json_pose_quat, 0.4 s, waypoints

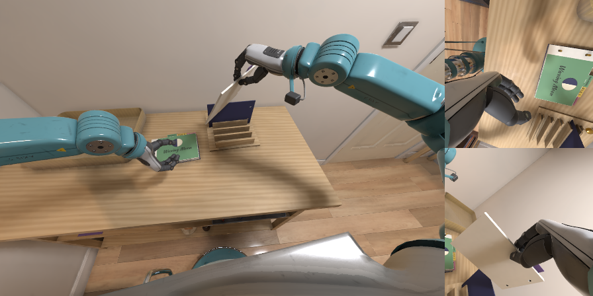R 555 -150 332, 52 32 -79, 54 59 60, 0, tips 16 39 124, 21 53 125, 5 54 125. L 474 87 153, 65 -60 -47, 50 -12 86, 33, tips 15 -23 124, 21 -71 126, 4 -71 125. Base. Head -11 52. Camera 145 -15 548, 61 -12 -79, -20 -98 0
{"right": {"position": [0.555, -0.150, 0.332], "rotation": [0.188, 0.369, 0.870, 0.266], "gripper": 0.000, "thumb": [0.016, 0.039, 0.124], "index": [0.021, 0.053, 0.125], "middle": [0.005, 0.054, 0.125]}, "left": {"position": [0.474, 0.087, 0.153], "rotation": [0.497, 0.734, 0.440, 0.143], "gripper": 0.033, "thumb": [0.015, -0.023, 0.124], "index": [0.021, -0.071, 0.126], "middle": [0.004, -0.071, 0.125]}, "base": [0.000, 0.000, 0.000], "head": [-0.200, 0.903]}

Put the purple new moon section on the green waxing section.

{"right": {"position": [0.519, -0.144, 0.322], "rotation": [0.162, 0.216, 0.843, 0.465], "thumb": [0.017, 0.057, 0.116], "index": [0.020, 0.040, 0.119], "middle": [0.005, 0.046, 0.122]}, "left": {"position": [0.460, 0.067, 0.201], "rotation": [0.561, 0.778, 0.267, 0.094], "middle": [0.004, -0.071, 0.126]}}
